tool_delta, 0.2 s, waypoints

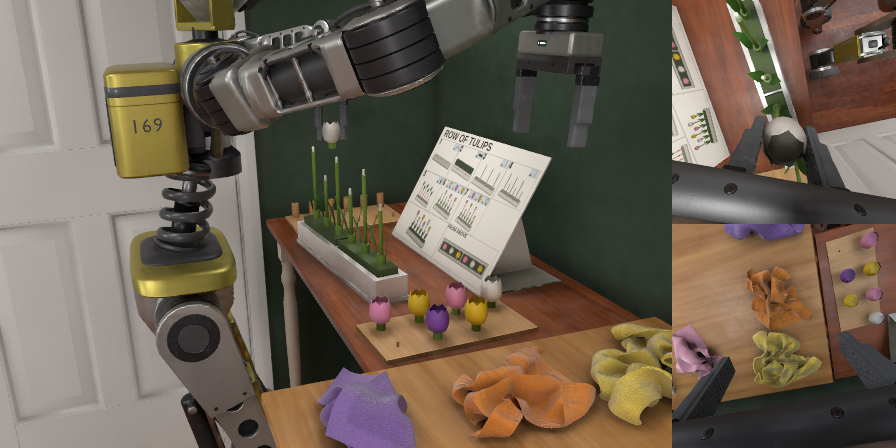R 265 154 837, -8 100 -3, -29 0 96, 110. L -19 248 1396, -2 98 -19, -99 1 13, 38. Base. Camera 546, -1 31 95, 100 4 0

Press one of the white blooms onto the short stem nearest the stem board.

R500500500 L450518511500499499462 B500500500
